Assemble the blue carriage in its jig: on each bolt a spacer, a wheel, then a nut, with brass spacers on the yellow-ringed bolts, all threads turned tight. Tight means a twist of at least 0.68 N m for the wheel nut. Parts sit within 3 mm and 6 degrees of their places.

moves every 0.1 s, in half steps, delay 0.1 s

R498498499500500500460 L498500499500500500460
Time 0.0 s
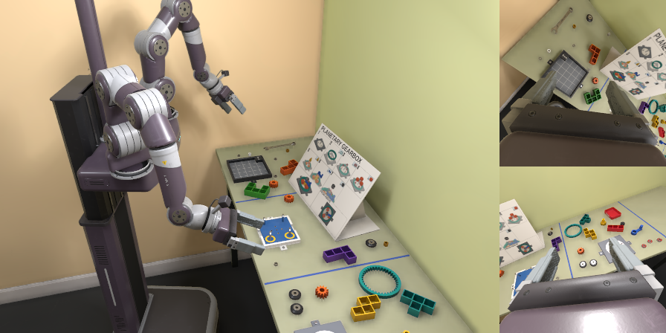C532 R508691465591541501500501400094e437605485 L486686662556581516562471428094e437574636

R501498498504502501460 L502500499496496499460
R501500496510508501460 L507500496492490498460
R502502494520516503473 L517504492485480496475
R503504490532522504500 L526506486476468496500
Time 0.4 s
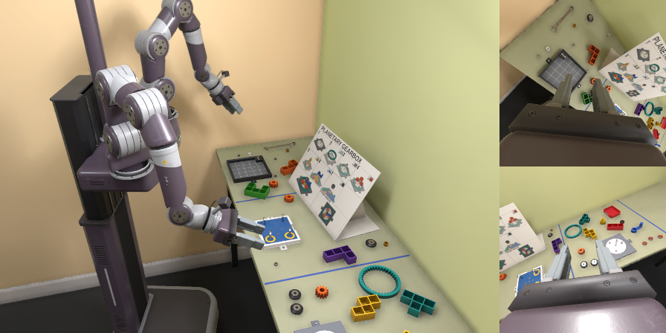C532 R508691464591542498494509401031e438604486 L488686661556581515568465435029e438575636

R505504489542530505500 L534506480469458494500
R506504485548538507500 L540508473463450492500
R504504485550542505500 L541512470460446494500
R501506488553542504500 L542512466458446493500
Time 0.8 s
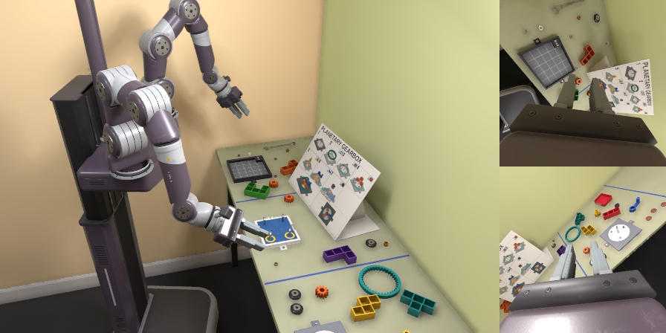C532 R510693461588547490468541415031e440602486 L496689656555582513582449475029e446576635

R501504490553544502500 L539510461458446493500
R501504490551544501500 L538510458458444493500
R498506491552544499500 L537512454460444495500
R498504493552546499500 L536514452460444495500
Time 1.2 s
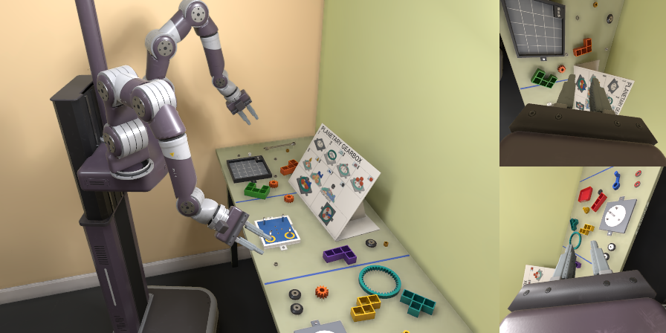C532 R510694459583554482445569452031e443600487 L506692646554584510579446527029e454578631

R497504495552548499500 L533514447460444495500
R497504497551548497500 L531512444458446495500
R494504498551548497500 L528514441457446497500
R494504500549550495500 L524514440459444499500
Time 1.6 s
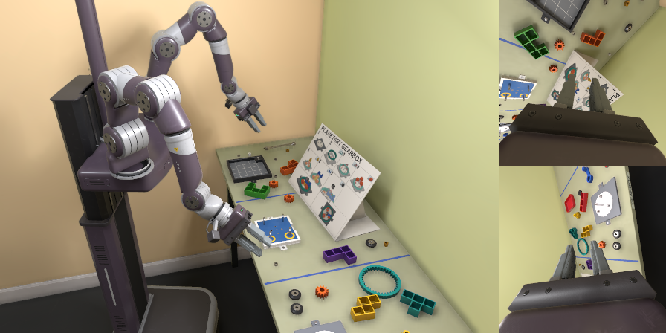C532 R510695458576561476438579504031e445597489 L513695634552585506557459572029e461581625

R491506502549550495500 L521514437459444499500
R493504504549550495500 L518514432459444499500
R492504506549552495500 L515514436463448500500
R492504508547552494500 L511512443467454501500
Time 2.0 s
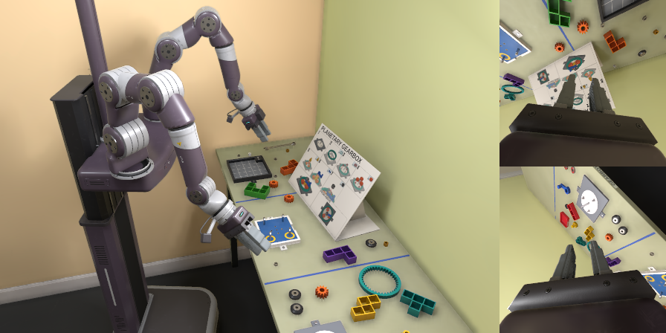C532 R509697459568567472453570554031e447594491 L518699620550586503520485597029e466583617

R489504511545552493500 L508508456475464502500
R490504514546554492500 L504504470483476502500
R490504514546556492500 L500502484489488501500
R489504518545556493500
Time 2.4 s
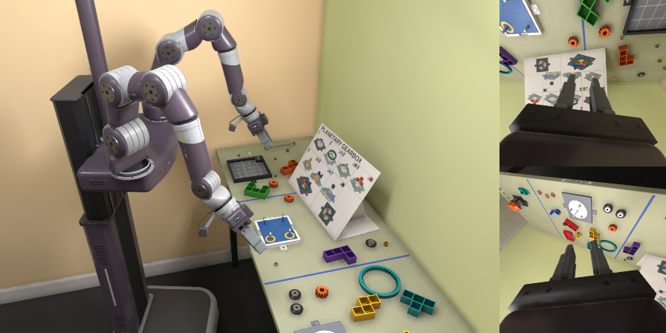C532 R507698461560574471487546588031e448592494 L519700612549587500500499600029e467585612

R489502520543556493500
R488504522544556491500
R490502520539552492500
R490502520535546495500
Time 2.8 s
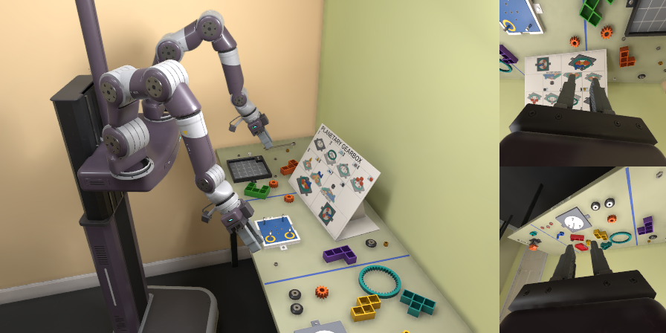C532 R505699466553580472528515595031e449590496 L519700612549587500501500600029e467585612

R491502516526536497500
R493500511518524496500
R496500507509514498500
hold
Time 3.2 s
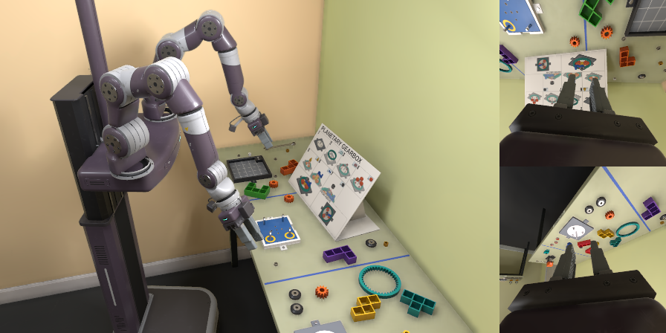C532 R504700468549583473547501588031e449589497 L519700612549587500501500600029e467585612

R498498501
hold
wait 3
R496496501 L496498501
hold
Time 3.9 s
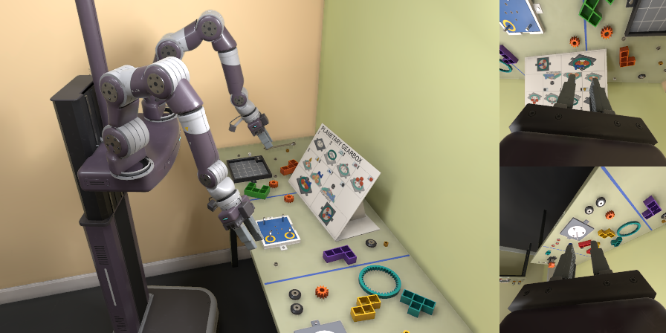C532 R504700468549583473547501588031e449589497 L519700612549587500501500600029e467585613

hold
hold
R498500499 L498500501
R498508499e501510498 L498508501e502510501
R498524501e500526500 L498522501e502524501
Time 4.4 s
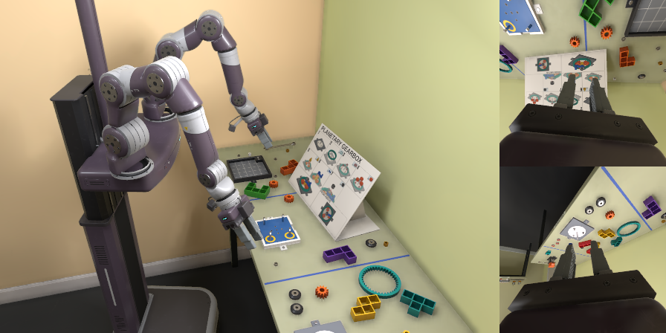C532 R504700468549583473547501588031e449590497 L519700612549587500501500600029e467585613

R498538501e502540499 L498538499e504538499
R499544502e505544497 L498546499e506546500
R500544500e505544497 L498544501e506544500
R498536499e501538498 L498536501e502538501
